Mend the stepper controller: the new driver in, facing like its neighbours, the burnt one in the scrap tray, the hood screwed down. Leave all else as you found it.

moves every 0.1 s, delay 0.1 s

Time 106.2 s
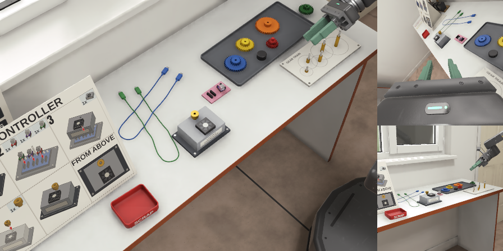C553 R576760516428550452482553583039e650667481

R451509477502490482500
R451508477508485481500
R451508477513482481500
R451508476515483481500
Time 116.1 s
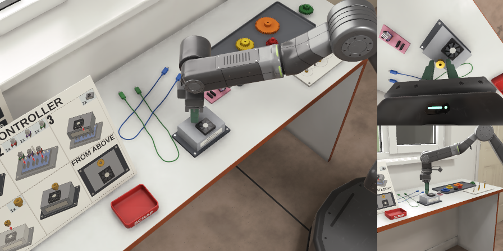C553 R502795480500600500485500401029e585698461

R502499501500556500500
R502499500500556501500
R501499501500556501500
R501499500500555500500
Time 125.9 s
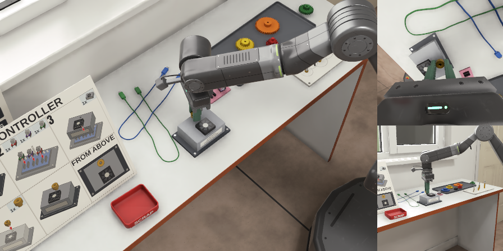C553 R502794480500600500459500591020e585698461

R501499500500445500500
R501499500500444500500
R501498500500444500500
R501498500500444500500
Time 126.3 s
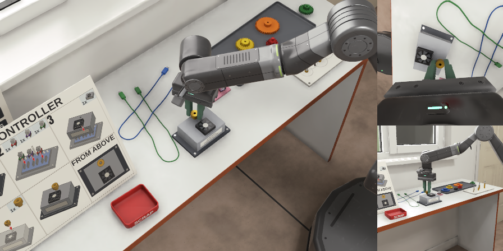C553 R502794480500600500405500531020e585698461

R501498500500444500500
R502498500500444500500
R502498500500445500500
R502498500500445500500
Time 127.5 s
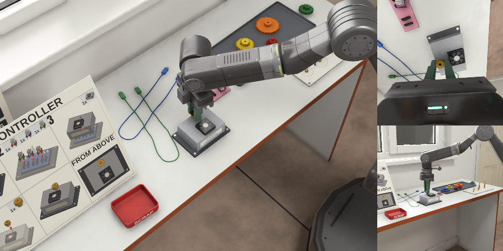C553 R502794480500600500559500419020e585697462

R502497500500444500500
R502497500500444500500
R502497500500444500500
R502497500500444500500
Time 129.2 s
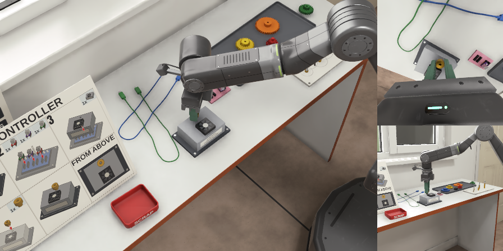C553 R502794480500600500523500597021e585698461

hold
R502500501500504500500
R501500501500523500500
R501499500500544500500
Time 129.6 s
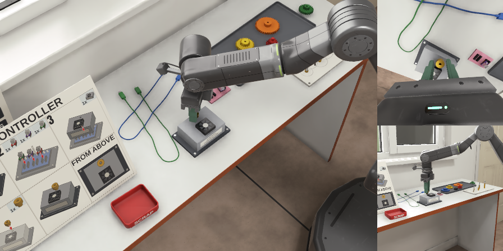C553 R502794480500600500529500596030e585697461

R501499500500554500500
R502499500500556501500
R501499500500556501500
R501499500500556500500
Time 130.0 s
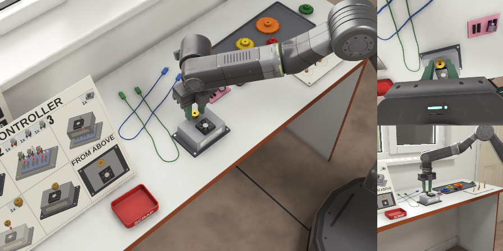C553 R502794480500600500589500546030e585697462

R501500500500556500500
R502499500500555500500
R502499500500555500500
R501499500500556500500
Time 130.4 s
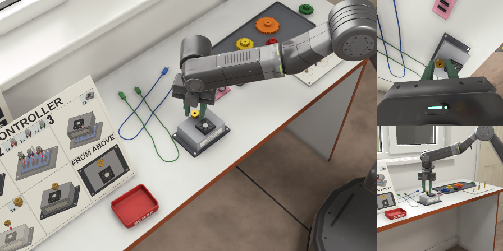C553 R502794480500600500594500465030e585697461

R501499500500556500500
R501499500500556500500
R501499500500556500500
R501499500500555500500
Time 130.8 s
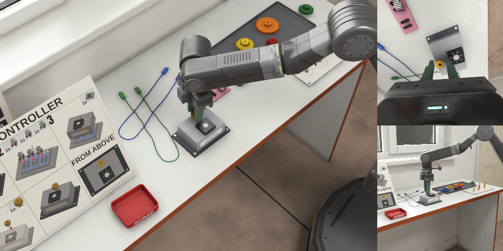C553 R502794480500600500536500407030e585697461

R501499500500555500500
R501499501500556500500
R501499501500556501500
R501500500500556501500
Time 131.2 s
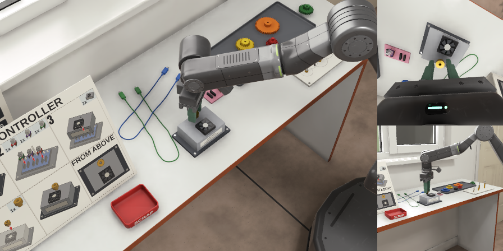C553 R502794480501600501455501411030e585698461

R502499500499556500500
R501499500499555500500
R501499500500555500500
R501499500500556500500
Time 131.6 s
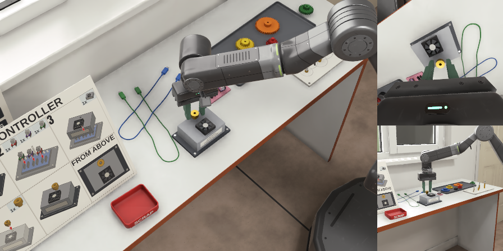C553 R502794480500600500404500473030e585698462

R501499500500556500500
R501499500500556500500
R501499500500556500500
R501499500500555501500
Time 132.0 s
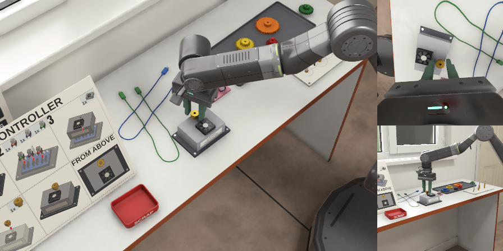C553 R502794480501600500416501554030e585698462

R501499500501555500500
R502499500500552500500
R501500500500533500500
hold
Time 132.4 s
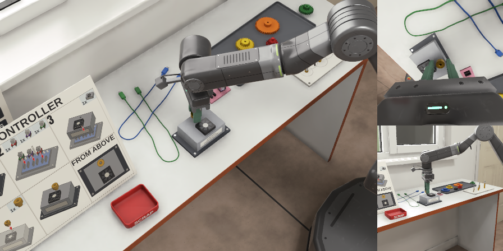C553 R502794480500600500477500597030e585698462

R501499500
R502499500500500500470
hold
R501499500
hold
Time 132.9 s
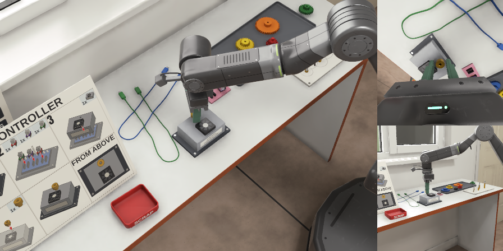C553 R502794480501600500482500598021e585698462

hold
hold
R501498500500476501500
R501498500500453501500
R501498500500445500500
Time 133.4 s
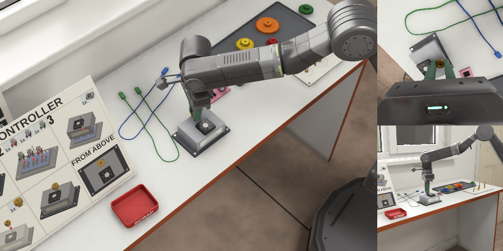C553 R502794480500600500458500591020e585698462

R501498500500445500500
R501498500500444500500
R501498500500444500500
R501498500500444500500
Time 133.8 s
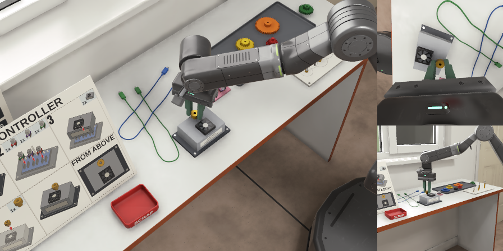C553 R502794480500600500405500530020e585698462

R501498499500445500500
R502498499500445500500
R502498499500444500500
R502498500500444500500
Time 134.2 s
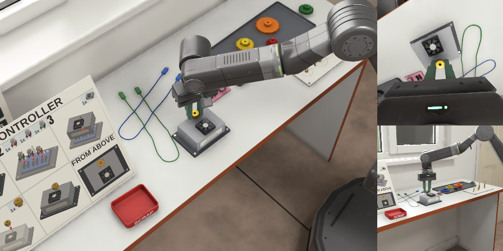C553 R502794480500600501413500450020e585697461

R502498500500444500500
R502497500500444500500
R502497500500444499500
R502497500500444499500
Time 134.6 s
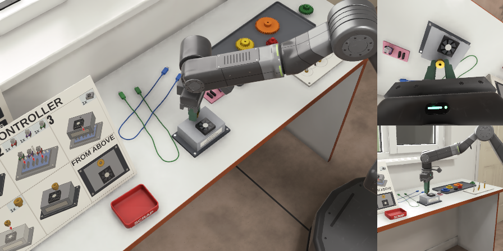C553 R502794480500600500480500402020e585697461

R502497500500445500500
R502497500500445500500
R502497500500444500500
R502497500500444500500
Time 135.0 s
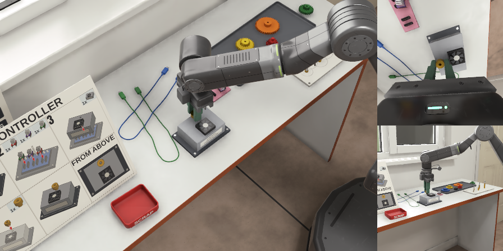C553 R502794480500600500559500419020e585697461

R502497501500444500500
R502497501500444500500
R502497501500445500500
R502497501500445500500
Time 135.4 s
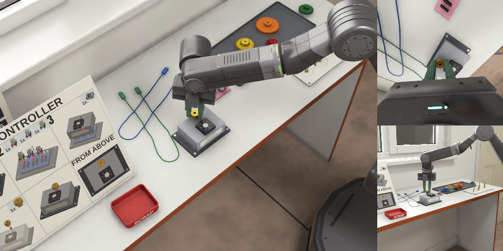C553 R502794480500600500600500490020e585697461

R502497501500444500500
R501497501500444500500
R501497501500444500500
R501496501500444501500
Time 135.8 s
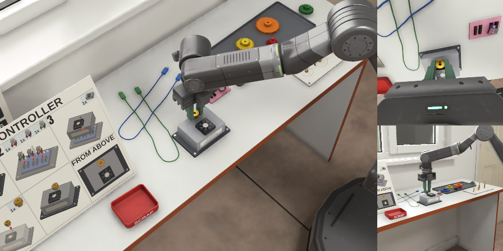C553 R502794480500600500574500567020e585697462

R501496501500448501500
R501496500500468501500
R501496500500488500500
hold
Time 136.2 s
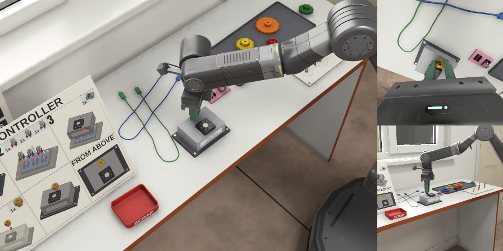C553 R502794480500600500523500597020e585697462

hold
R501496500500501501510
R501496500500501501509
hold
R501499500500500500500
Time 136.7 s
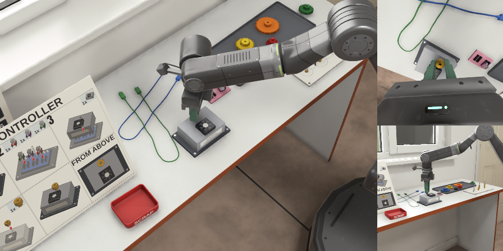C553 R502794480500600500523500597030e585697462

R501501500500503500500
R501500500500523500500
R502499500500544500500
R502500500500554500500
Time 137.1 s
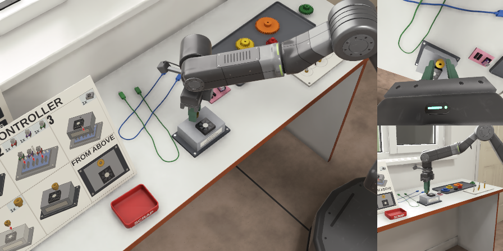C553 R502794480500600500537500593029e585697462

R501500500500556500500
R501499500500556500500
R501499501500556500500
R501499501500555500500
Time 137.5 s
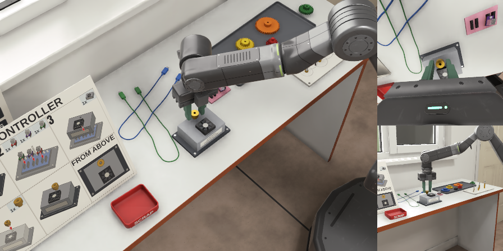C553 R502794480500600500593500536029e585697461

R501500500500555500500
R501500500500556500500
R502499500500556500500
R502499500500556500500
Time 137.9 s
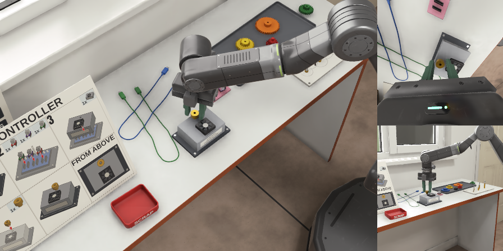C553 R502794480500600500589500455029e585697461

R501499500500556500500
R501500500500555500500
R501499500500552500500
R501499500500533500500
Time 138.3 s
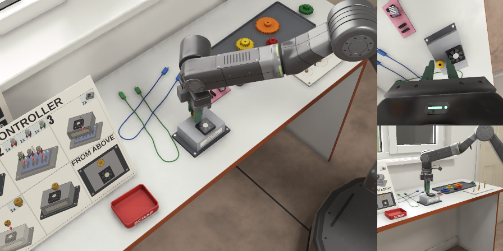C553 R502794480500600500527500404029e585697461

hold
hold
R501499500500500501471
hold
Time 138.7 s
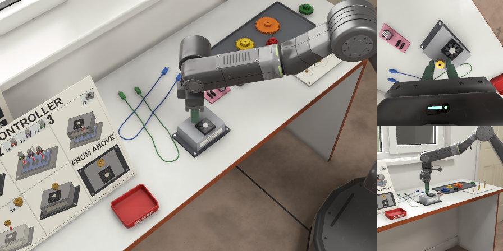C553 R502794480501600500498500400029e585698461

hold
hold
hold
hold
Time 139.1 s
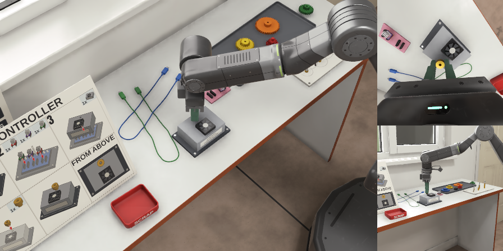C553 R502794480500600500498500400021e585697461

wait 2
R501498500500478500500
R501498500500457500500
R501498500500449500500
R501498500500448500500
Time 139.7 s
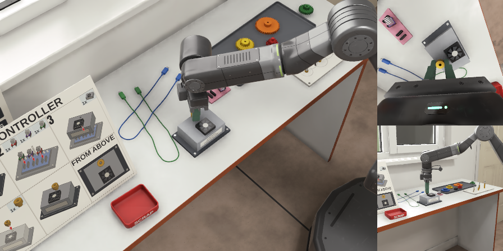C553 R502794480500600500529500404020e585697461

R501498500500448500500
R501498500500449500500
R501498500500449500500
R502497500500448500500
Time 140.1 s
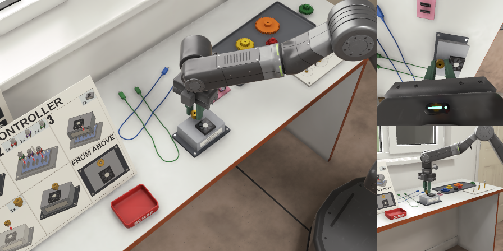C553 R502794480500600500588500452020e585697461

R502497500500448500500
R502497500500448500500
R502497500500448500500
R501499500500448500500
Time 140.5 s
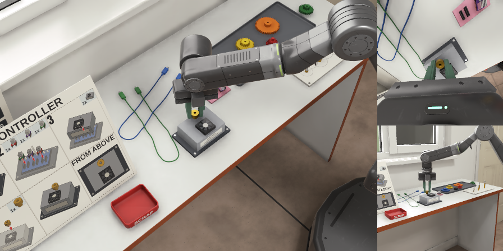C553 R502794480500600500596500528020e585697462

R501499500500449500500
R501499500500452500500
R501498500500470500500
R501499500500489500500
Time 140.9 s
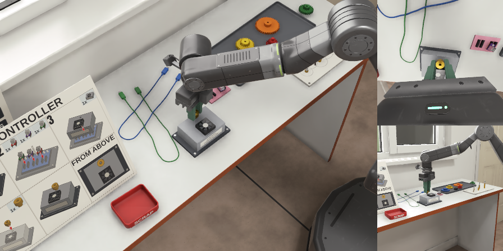C553 R502794480500600500551500586020e585697462

hold
hold
R501492500
R504486499500500501500
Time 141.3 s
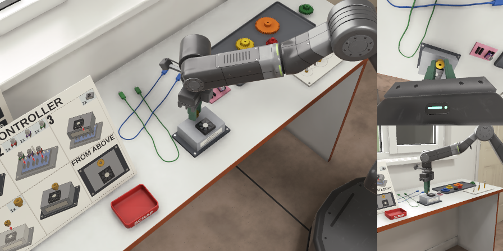C553 R502794480500600500542500591020e585697461

R517482493500499503500
R533484487500498505500
R545491482500498504500
R550501480500497502500
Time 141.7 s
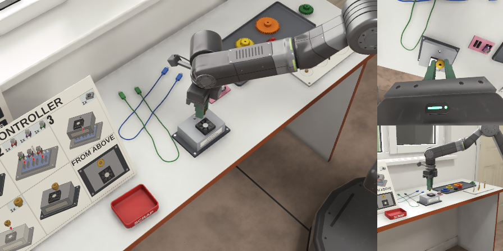C553 R509788477496600500541502591020e594689460

R548512479500497500500
R543522482500497499500
R529536488500498497500
R515543495500500495500
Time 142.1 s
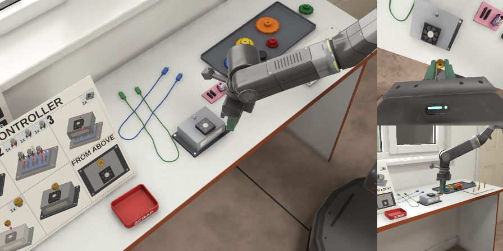C553 R529793469495600500537502593020e607680456

R505533498500500496500
R502516500500500498500
R501504500
hold
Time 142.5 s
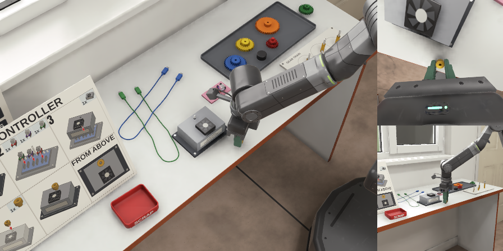C553 R533806467500600500537500593020e600685455

hold
hold
R501499501500500500516
hold
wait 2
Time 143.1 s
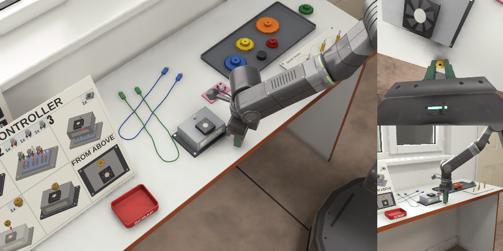C553 R533807467500600500537500593020e599685455

hold
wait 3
R501491500
R500480500501500501500
R497465501505502506500
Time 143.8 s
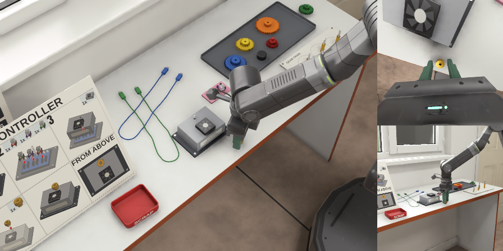C553 R533805467500600500537500593036e600684455

R494457502511505510522
R490465504518509511500
R485479505524511512500
R481491505525512515500
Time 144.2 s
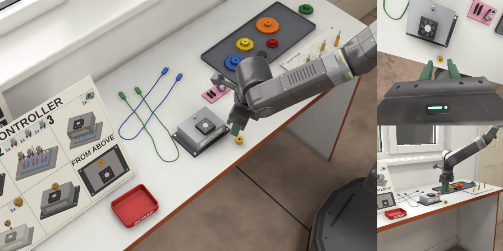C553 R530790468489598516544490589036e610678452

R479496505523511518500
R478498506520510521500
R478499506516508524500
R480500506511505525500
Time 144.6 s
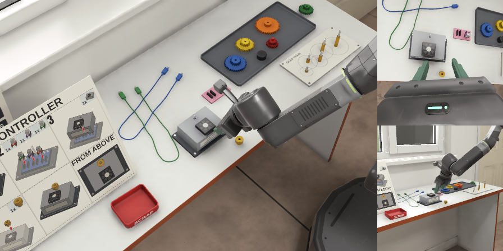C553 R521787470472582551563476574058e607681446

R481502505506503525500
R481505505502502522500
R482507505500501518500
R489505504499500510500
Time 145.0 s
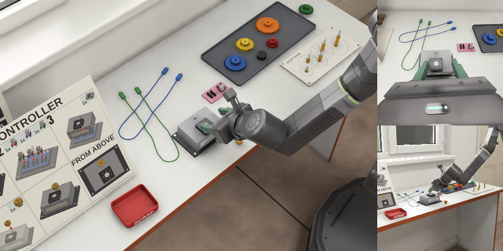C553 R512788472450562561573492568058e601685446

R496501502499500504500
hold
hold
hold
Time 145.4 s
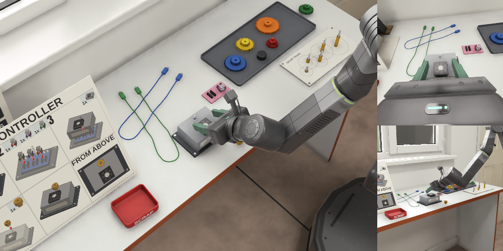C553 R508790473445557561574500567058e598687448

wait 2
R499505503
R497511506
R496513507
R496510506
R498506504
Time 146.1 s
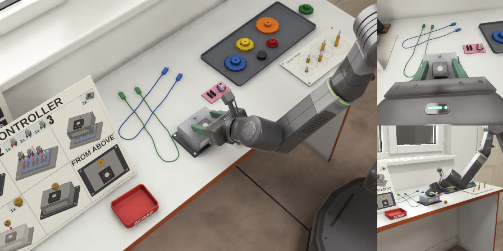C553 R507794475445558561574500567058e595689449

hold
hold
R501499500500500500460
R501499500500500500460
R501499500500500500460
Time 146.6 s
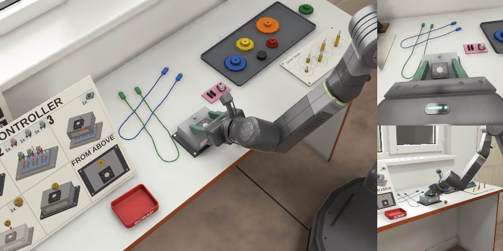C553 R506795476445557561574500567058e593690449

R501499501500500500460
R502500501500500500461
hold
hold
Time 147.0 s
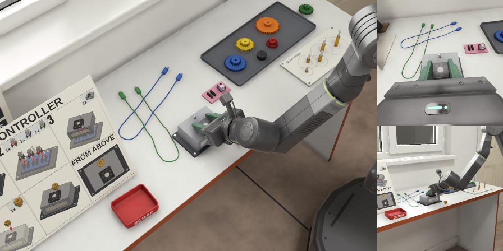C553 R506795476445557561574500567039e593690449

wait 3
R501492500
R501482501
R502468500
R504460501
R515463507500499500500
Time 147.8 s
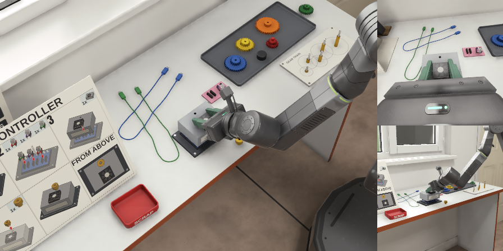C553 R506788476445558560574500567039e598686449

R529474515500498500500
R540487521500497500500
R546496524500496500500
R548500524500496500500
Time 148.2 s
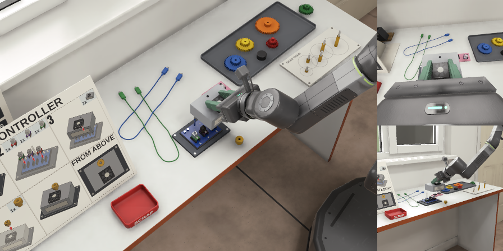C553 R517777482443558559572500570039e612677454

R547502524500496500500
R540513521500497500500
R532526517500498500500
R517539510
